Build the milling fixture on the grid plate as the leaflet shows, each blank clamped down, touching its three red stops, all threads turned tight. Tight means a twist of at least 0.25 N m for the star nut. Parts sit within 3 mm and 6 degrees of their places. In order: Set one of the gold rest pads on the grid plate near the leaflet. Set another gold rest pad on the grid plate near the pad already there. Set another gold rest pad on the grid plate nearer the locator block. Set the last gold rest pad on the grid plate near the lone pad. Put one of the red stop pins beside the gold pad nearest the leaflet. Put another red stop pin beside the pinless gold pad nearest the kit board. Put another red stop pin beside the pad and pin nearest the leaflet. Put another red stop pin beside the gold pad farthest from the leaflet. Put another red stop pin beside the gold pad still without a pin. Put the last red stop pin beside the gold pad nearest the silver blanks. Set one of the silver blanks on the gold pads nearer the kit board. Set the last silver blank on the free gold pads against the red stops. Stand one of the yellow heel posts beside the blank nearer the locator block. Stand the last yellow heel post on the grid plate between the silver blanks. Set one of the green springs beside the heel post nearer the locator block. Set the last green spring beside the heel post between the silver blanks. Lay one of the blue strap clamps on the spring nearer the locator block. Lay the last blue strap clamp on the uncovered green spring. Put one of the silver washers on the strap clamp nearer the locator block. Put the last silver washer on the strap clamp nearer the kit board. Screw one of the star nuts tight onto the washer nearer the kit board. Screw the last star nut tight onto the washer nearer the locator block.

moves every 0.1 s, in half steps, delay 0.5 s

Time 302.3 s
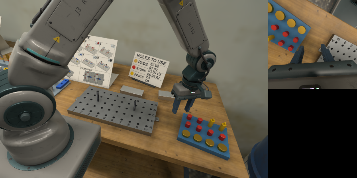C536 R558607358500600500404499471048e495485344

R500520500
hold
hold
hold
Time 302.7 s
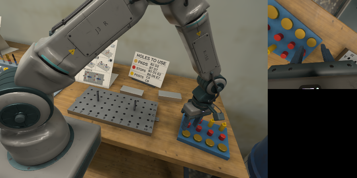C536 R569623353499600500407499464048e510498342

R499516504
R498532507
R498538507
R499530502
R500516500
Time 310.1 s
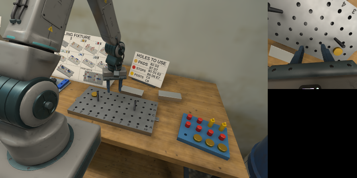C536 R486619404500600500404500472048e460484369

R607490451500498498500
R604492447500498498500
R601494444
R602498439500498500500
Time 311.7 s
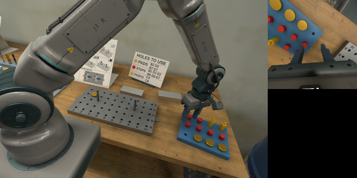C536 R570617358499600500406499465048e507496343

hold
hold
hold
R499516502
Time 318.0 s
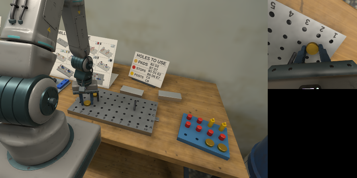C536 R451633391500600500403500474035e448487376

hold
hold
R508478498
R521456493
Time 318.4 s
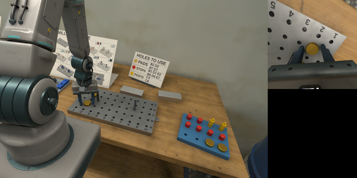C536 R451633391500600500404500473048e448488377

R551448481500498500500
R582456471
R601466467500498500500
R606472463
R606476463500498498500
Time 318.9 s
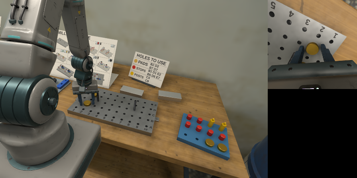C536 R451632391500600500404500474048e447487375

R608478463
R608482463500498498500
R610484462500498500500
R608486463500498500500
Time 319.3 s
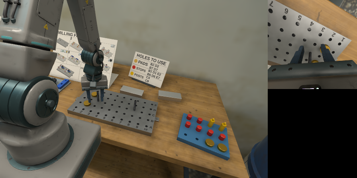C536 R465623386500600500404500473048e456479364

R608488463500498498500
R608488463500498498500e544508477
R608490463
R608492463500498500500
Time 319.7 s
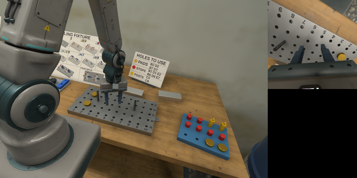C536 R487618379500600500404500471048e468477355

R608494461
R608494461500498498500
R608494463500498498500
R608496463
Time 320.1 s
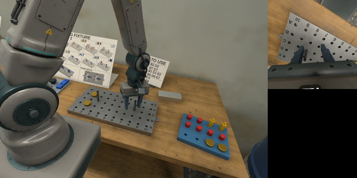C536 R510615371500600500405500470048e479478348

R608498463500498500500
R608500461
R608502463500498498500
R608504463500498498500
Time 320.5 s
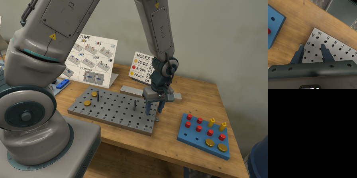C536 R532614363500600500405500469048e490481343

R606506463500496498500
R606508461
R606512461
R606516463500498500500
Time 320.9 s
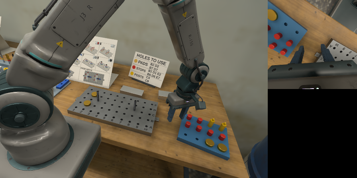C536 R555614356499600500406499467048e501487338

R602524464e556578486
R589534470
R568542477501498498500
R538540486
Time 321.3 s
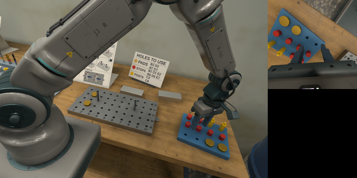C536 R577615348500600500406500465048e513497334

R515532494
R502518501
hold
hold
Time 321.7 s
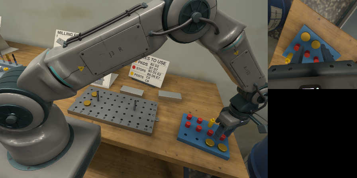C536 R598620341499600500407499464048e525513330

R498498500
R498502500
R500516500
R500532500
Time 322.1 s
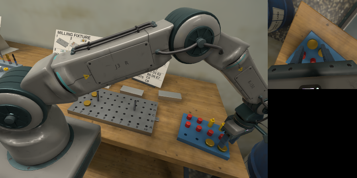C536 R603626339500600500407500463048e529521329

R500538500500502500500
R500532500
R500516500
hold
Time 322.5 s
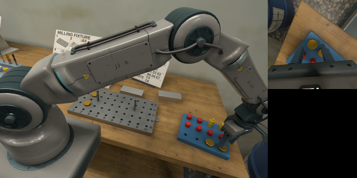C536 R603627339500600500407500463048e529521329

R500500500
hold
R500500500500500500476
hold
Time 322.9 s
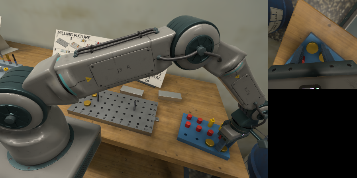C536 R603633339500600500407500464048e531525329

hold
hold
hold
hold
R498476500
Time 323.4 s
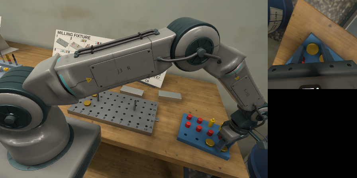C536 R603634339500600500407500464035e531526329

R491454504
R461442516
R427446529498502500500
R406454538
R399464540500502502500
R394474539500504502500
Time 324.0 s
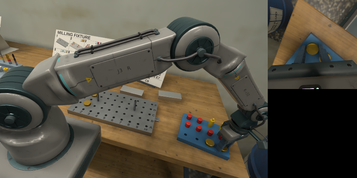C536 R603633339500600500407500464035e530525329

R393480541
R391484542
R391486542500502502500
R391488542500504502500e437454530
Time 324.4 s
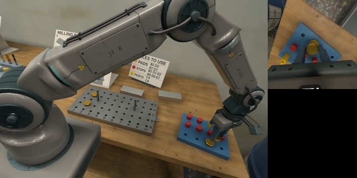C536 R590622344501600500406501465035e522509332

R391490542e437458530
R391492542498504500500
R391496542
R391500542500504502500
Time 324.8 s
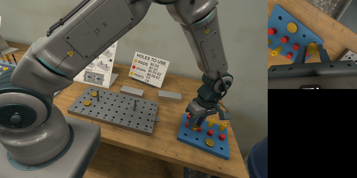C536 R568617352501600500406501467035e509495337

R391502542
R391504542500504502500
R391508542
R391516542500502500500
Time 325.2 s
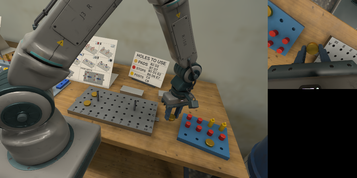C536 R546615361501600500405501469035e496486342

R397522540500502500500
R418532533
R444538522500502502500
R474538511
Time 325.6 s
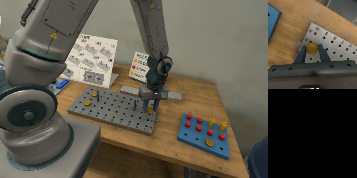C536 R523616369500600500404500472035e485480347

R490530502
R500518500500500500500
hold
hold
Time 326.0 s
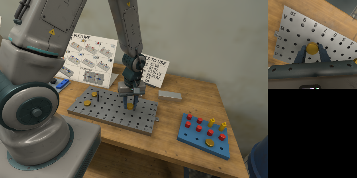C536 R502620377501600500404501473035e477480355

hold
R498506500
R494514501
R496518501
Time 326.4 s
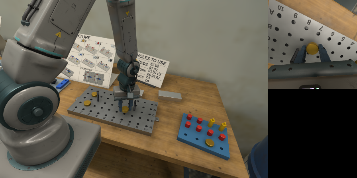C536 R499627378500600500403500474035e480484359

R498518500
R500520500
R500522500
R500514500
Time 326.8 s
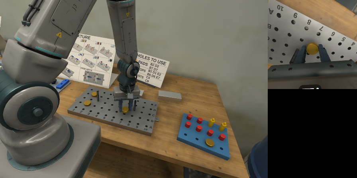C536 R499628378500600500404500474035e480484360

hold
hold
R500504500500500500513
hold
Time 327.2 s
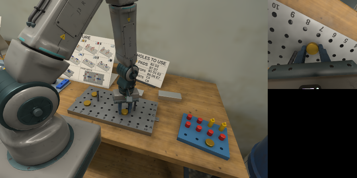C536 R498632379500600500404500474035e482487363

hold
hold
hold
hold
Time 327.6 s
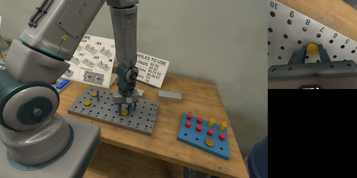C536 R498633379500600500404500474035e483489363

R505476497
R515454494
R545444483500502500500
R573452471500504500500
R596460464500506500500
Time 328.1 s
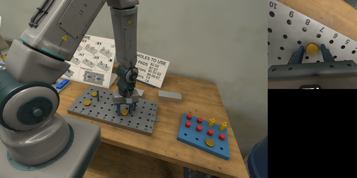C536 R498633379500600500404500474048e484489364

R602468462e528496462
R604474462500504500500
R604480462500506500500
R605486459500506500500
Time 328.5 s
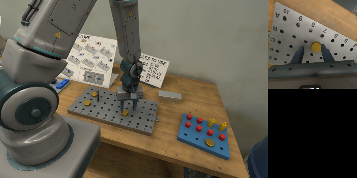C536 R504625376500600500403500474048e481484358

R605488459500504498500
R604490462500504498500
R604492462500506500500
R605496459500506500500
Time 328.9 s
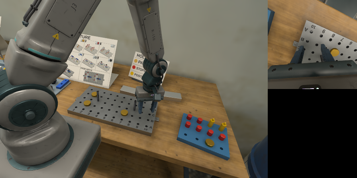C536 R525618369500600500402500478048e487482349

R605500459500506498500
R604504462500506498500
R604506462
R606512461500504500500
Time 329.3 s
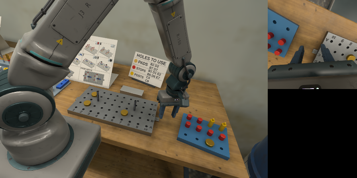C536 R547616361500600500402500481048e496486343

R602520462500506500500
R587530468
R566538475501504498500
R537536485
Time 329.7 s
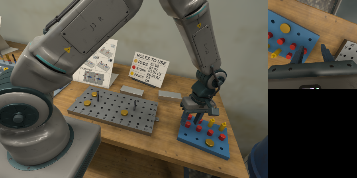C536 R569616353500600500401500486048e507493339

R513530495
R500518500
hold
hold
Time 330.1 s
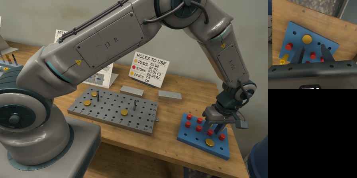C536 R588621346499600500401499488048e519506335

hold
R500516500
R500534500
R500540500
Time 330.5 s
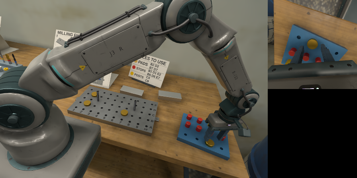C536 R591626344500600500401500489048e523512334

R500530500
R498518500
hold
hold
hold
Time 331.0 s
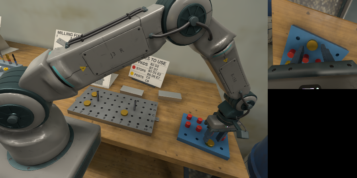C536 R591630344500600500401500489048e524514334

R500498500498500500476
hold
R500500500
hold
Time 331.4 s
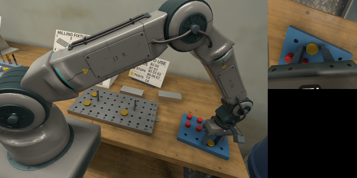C536 R591634344500600500401500489048e526517334

hold
hold
R498478500
R493454504
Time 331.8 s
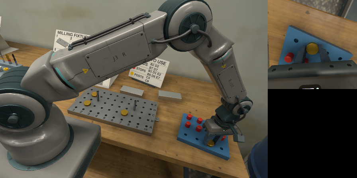C536 R591634344500600500401500489035e526517335

R470440520
R439442538e452436524
R420450551500502500500e442432533
R411458555500504502500e440436533
R407466556500504502500
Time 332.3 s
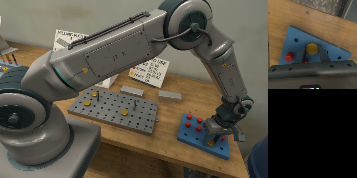C536 R591631344500600500401500489035e525516335

R407470558
R405476559500502500500
R403478559500504500500
R403482559
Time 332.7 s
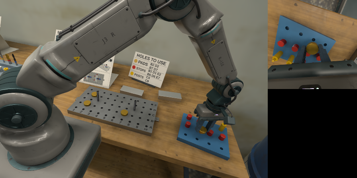C536 R579620352501600500400501491035e516504338

R404484561500504502500
R404488561
R403490559500504502500
R403496559
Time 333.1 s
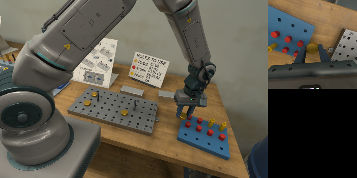C536 R559615364501600500400501493035e504492345

R404500561500502500500
R402506562500502500500
R403514559500504500500
R407528556500504502500
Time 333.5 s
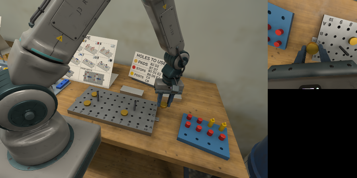C536 R539612376500600500400500495035e491485350

R416540552
R441550537500502502500
R468554520
R489546507
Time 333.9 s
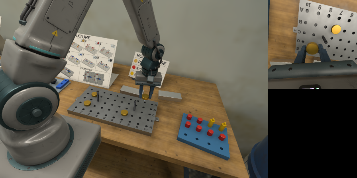C536 R519612389501600500400501497035e480482356

R496534501500500500500
R500516500
R500506500
hold
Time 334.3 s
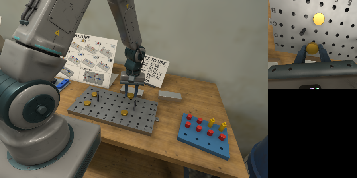C536 R504621398500600500400500499035e474485365

hold
R502506500
R501512498
R501518498
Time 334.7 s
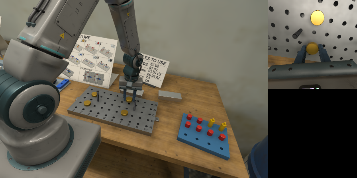C536 R503627398500600500400500500035e477490369

R500518498
R500520500
R500518500
R500512500
hold
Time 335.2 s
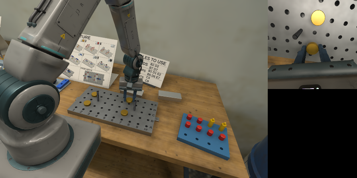C536 R504629398500600500400500499035e478491370

hold
R500502500500500500510
hold
hold
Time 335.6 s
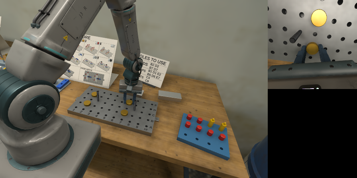C536 R504633398500600500400500499035e480493372

hold
hold
hold
R500478500
